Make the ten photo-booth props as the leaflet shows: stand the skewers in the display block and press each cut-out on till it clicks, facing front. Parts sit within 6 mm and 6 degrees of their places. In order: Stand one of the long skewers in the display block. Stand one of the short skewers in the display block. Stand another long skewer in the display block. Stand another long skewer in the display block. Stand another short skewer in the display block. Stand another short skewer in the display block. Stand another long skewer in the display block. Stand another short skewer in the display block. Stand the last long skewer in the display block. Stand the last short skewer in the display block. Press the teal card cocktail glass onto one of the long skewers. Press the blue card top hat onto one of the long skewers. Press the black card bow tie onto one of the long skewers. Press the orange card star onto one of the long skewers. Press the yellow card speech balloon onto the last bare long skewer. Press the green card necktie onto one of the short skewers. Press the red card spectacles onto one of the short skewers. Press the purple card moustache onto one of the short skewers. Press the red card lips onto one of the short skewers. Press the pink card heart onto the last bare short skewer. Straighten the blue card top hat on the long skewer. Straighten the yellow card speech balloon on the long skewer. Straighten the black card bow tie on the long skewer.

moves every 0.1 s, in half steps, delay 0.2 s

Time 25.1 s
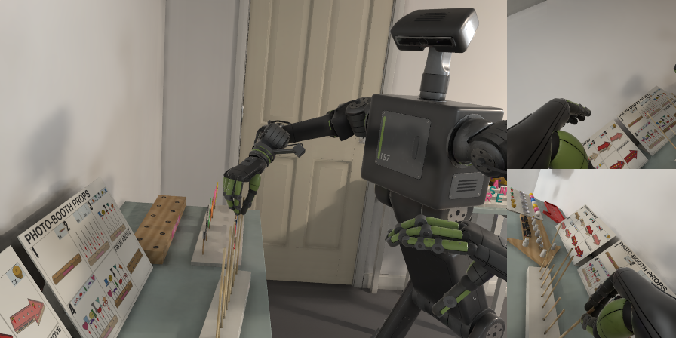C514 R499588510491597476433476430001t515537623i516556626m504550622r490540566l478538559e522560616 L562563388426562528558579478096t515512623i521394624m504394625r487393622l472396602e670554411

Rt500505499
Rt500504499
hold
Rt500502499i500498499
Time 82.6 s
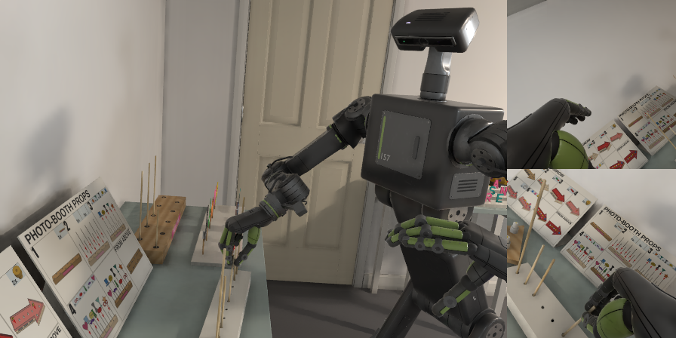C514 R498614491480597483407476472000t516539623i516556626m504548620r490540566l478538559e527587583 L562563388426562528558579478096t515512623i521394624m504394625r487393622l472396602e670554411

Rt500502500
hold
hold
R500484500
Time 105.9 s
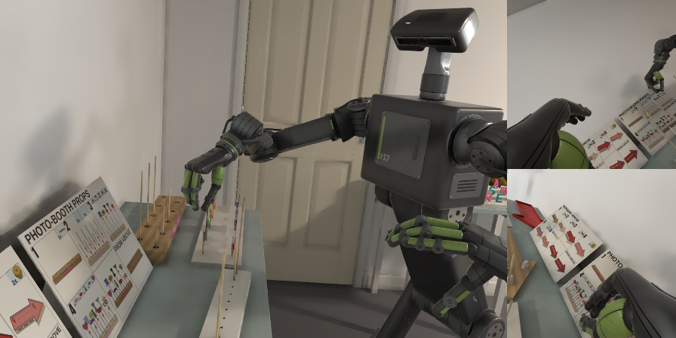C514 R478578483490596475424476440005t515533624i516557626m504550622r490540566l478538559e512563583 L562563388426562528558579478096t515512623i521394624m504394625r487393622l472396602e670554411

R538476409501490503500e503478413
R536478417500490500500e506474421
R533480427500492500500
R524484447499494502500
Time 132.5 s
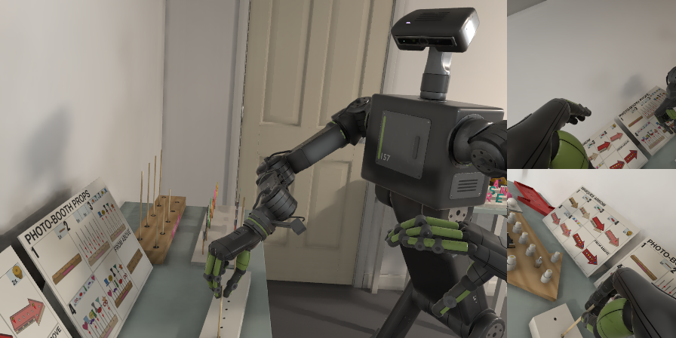C514 R494614455486597479417477449000t516538623i516557626m505548620r490540566l478538559e522576556 L562563388426562528558579478096t515512623i521394624m504394625r487393622l472396602e670554411

Ri500501500
hold
Rt500498501
Rt500498501
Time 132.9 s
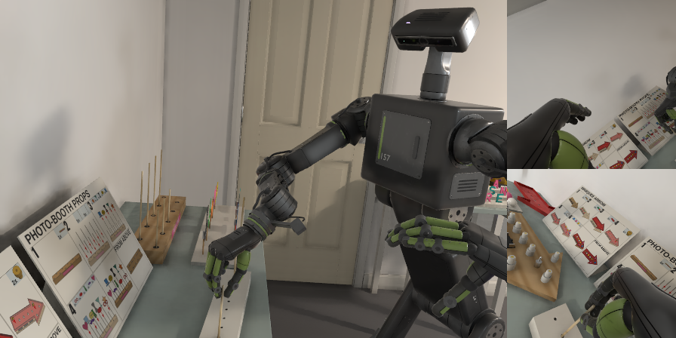C514 R494614455486597479417477449003t516536623i517558626m505550621r490540566l478538559e522576556 L562563388426562528558579478096t515512623i521394624m504394625r487393622l472396602e670554411

hold
Rt500499500
hold
R501494503e495492497
R501480503
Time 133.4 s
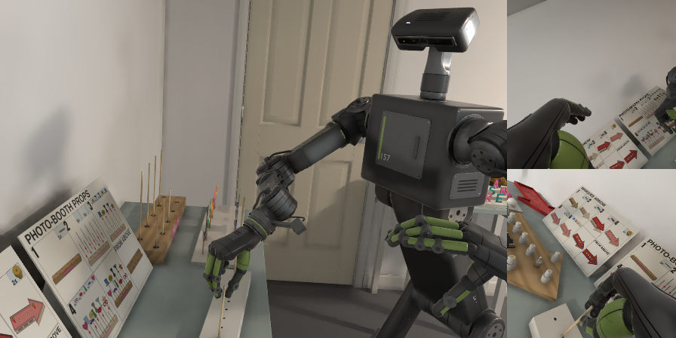C514 R494614455486597479417477449005t515534624i517558626m505550621r490540566l478538559e522576556 L562563388426562528558579478096t515512623i521394624m504394625r487393622l472396602e670554411

R501464503
R500452504
R500448509
R500448521
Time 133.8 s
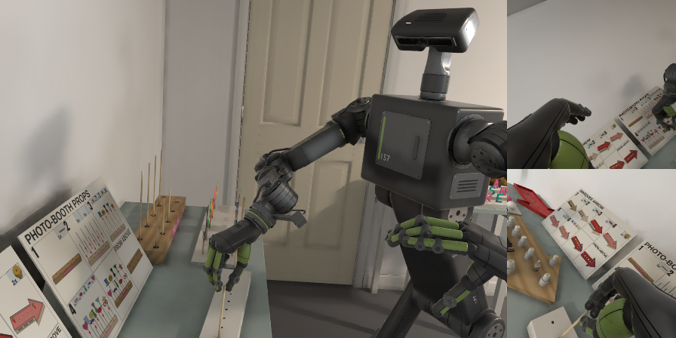C514 R494609455486597479417477449006t515533624i517558626m505550621r490540566l478538559e521574556 L562563388426562528558579478096t515512623i521394624m504394625r487393622l472396602e670554411

R499454531
R499464531
R500472525e487484516
R501482514e492486507
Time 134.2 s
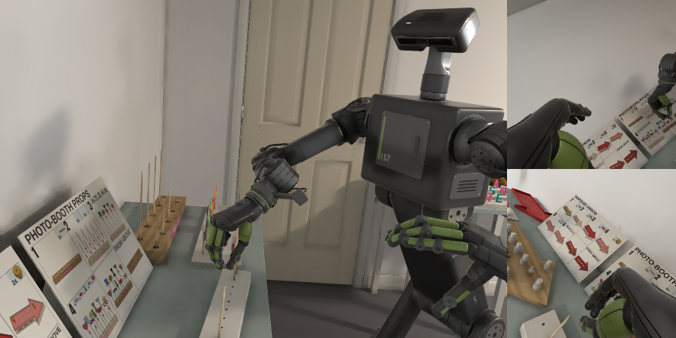C514 R494599459486597479417477449006t515533624i517558626m505550621r490540566l478538559e518571559 L562563388426562528558579478096t515512623i521394624m504394625r487393622l472396602e670554411

hold
R501498503
hold
hold
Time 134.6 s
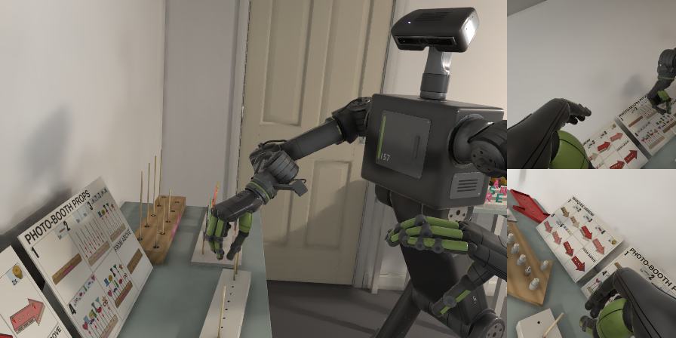C514 R493596462486597479417477449006t515533624i517558626m505550621r490540566l478538559e516569562 L562563388426562528558579478096t515512623i521394624m504394625r487393622l472396602e670554411

hold
hold
R503500504
hold
R501498503
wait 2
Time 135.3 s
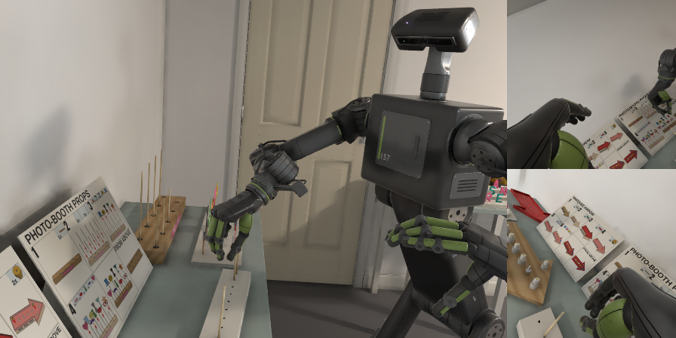C514 R493596462486597479417477449006t515533624i517558626m505550621r490540566l478538559e516569562 L562563388426562528558579478096t515512623i521394624m504394625r487393622l472396602e670554411

R503510490
R506522476
R508532468
R508534468500498500500
R505536482
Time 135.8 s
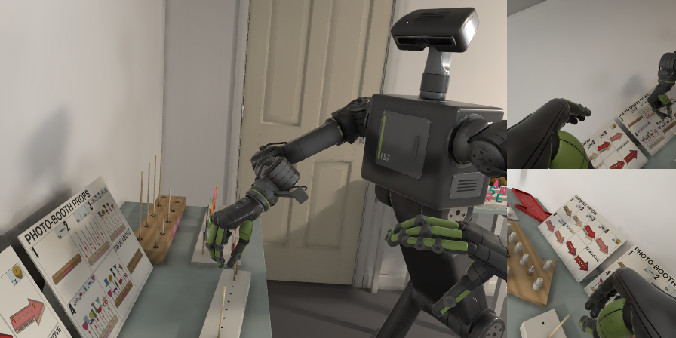C514 R494600458486597479417477449006t515533624i517558626m505550621r490540566l478538559e517570559 L562563389426562528558579478096t515512623i521394624m504394625r487393622l472396602e670554411

R502536496
R503534504
R504528502
R506524501
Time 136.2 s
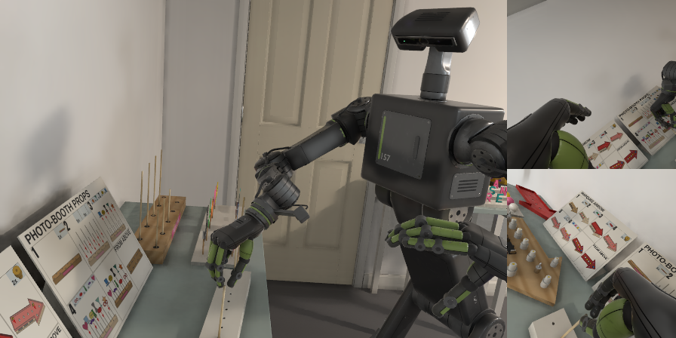C514 R495607454486597479417477448006t515533624i517558626m505550621r490540566l478538559e520573555 L562563388426562528558579478096t515512623i521394624m504394625r487393622l472396602e670554411

R506520501
R505510503
Ri500499500
Rm500499500
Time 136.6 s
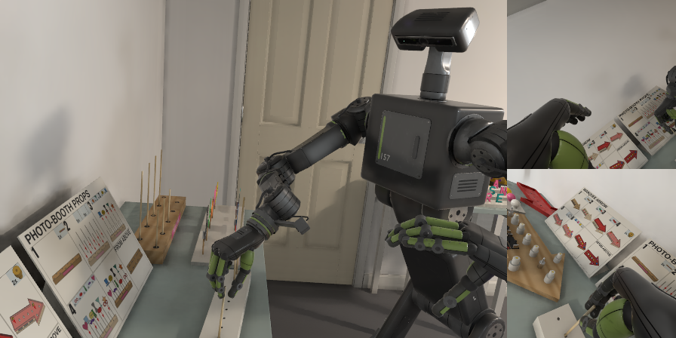C514 R496613454486597479418477448006t515533624i517558626m505550621r490540566l478538559e522576555 L562563388426562528558579478096t515512623i521394624m504394625r487393622l472396602e670554411

hold
Rt499501501m500499500
Rt501507498
Rm500500501
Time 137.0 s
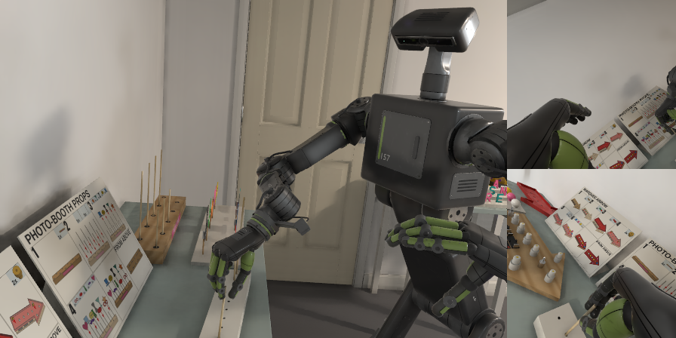C514 R496614454486597479418477448005t515533624i517558626m505549621r490540566l478538559e522576556 L562563388426562528558579478096t515512623i521394624m504394625r487393622l472396602e670554411

Rt501507498
Rt501506499m500501501
Rt501505499m500502501
Rt501506498m500502500
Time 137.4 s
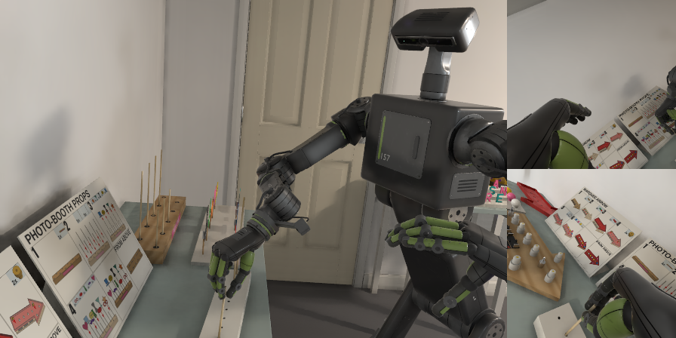C514 R496614454486597479417477448000t516540623i517558626m505549622r490540566l478538559e522576556 L562563388426562528558579478096t515512623i521394624m504394625r487393622l472396602e670554411

Rt501506498
Rt500505498
hold
Rt499502499i500497499m500499500
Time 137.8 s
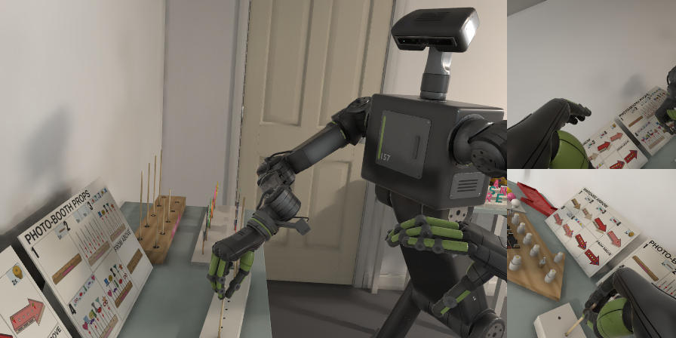C514 R496614454486597479418477448000t517545622i517559626m505551622r490540566l478538559e522576556 L562563388426562528558579478096t515512623i521394624m504394625r487393622l472396602e670554411

Rm500498500
hold
R499496502
R496484503
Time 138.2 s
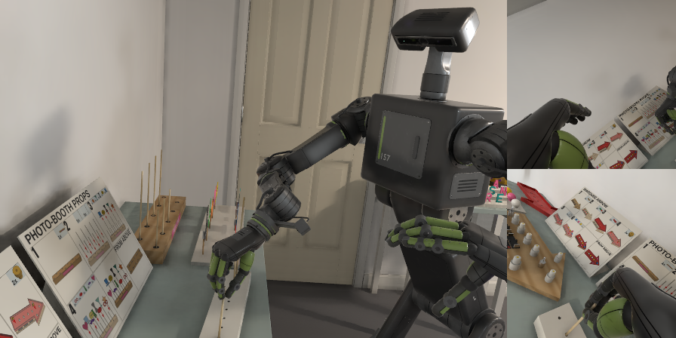C514 R496614454486597479418477448000t517544622i516558626m505550622r490540566l478538559e522576556 L562563388426562528558579478096t515512623i521394624m504394625r487393622l472396602e670554411

R494468506e488482498
R494450511500502500500e483476502
R492436519500506500500e482474504
R487430541500510500500e480476521
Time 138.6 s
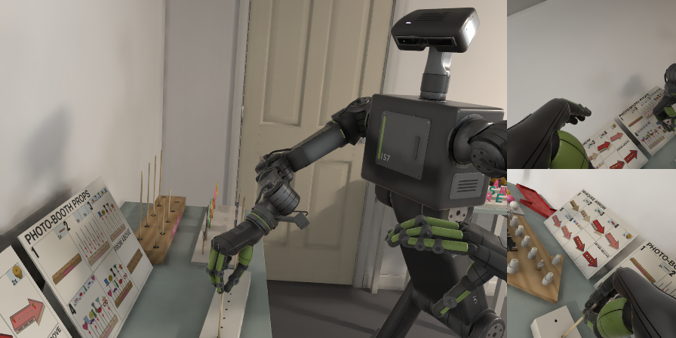C514 R495609455486597479417477449000t517544622i516558626m505550622r490540566l478538559e521575556 L562563388426562528558579478096t515512623i521394624m504394625r487393622l472396602e670554411

R481434565500514500500e479478539
R475446584500516500500e480484555
R471460596500518500500e483490566
R471474600500518500500e489494571
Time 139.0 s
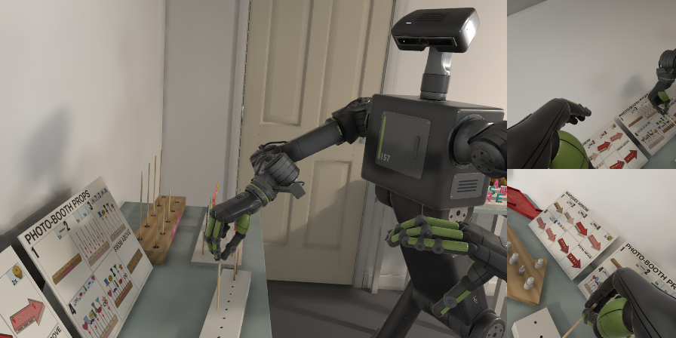C514 R492597463484597480414477454000t517544622i516558626m505550622r490540566l478538559e517570561 L562563388426562528558579478096t515512623i521394624m504394625r487393622l472396602e670554411

R471478600500516500500e493494576
R470482602500516500500e497492578
R469486604500518500500e501492578
R470488602500518500500e506490578
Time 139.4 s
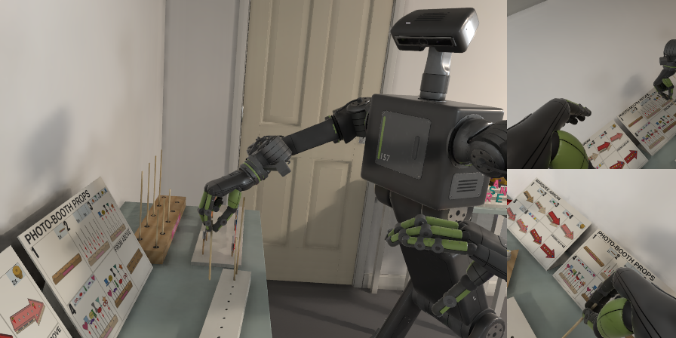C514 R485589486481597482409476467000t517544622i516558626m505550622r490540566l478538559e514568577 L562563389426562528558579478096t515512623i521394624m504394625r487393622l472396602e670554411

R470490602500516500500e510488578
R470490602500516500500e515486578
R470492602500518500500e517482577
R469494604500518500500
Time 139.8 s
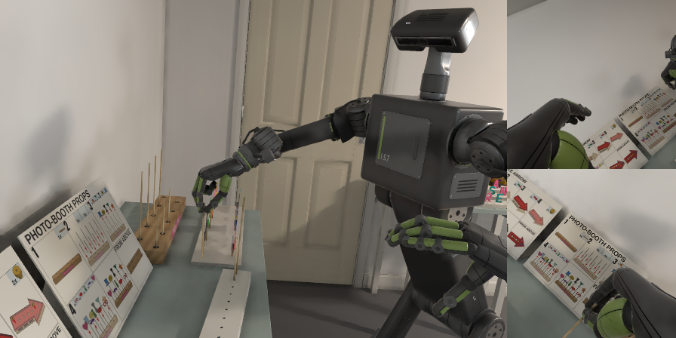C514 R478587509479596484405476479000t517544622i516558626m505550622r490540566l478538559e515566595 L562563389426562528558579478096t515512623i521394624m504394625r487393622l472396602e670554411

R470494602500516500500
R470494602500516500500
R470496602500518500500
R470498602500518500500
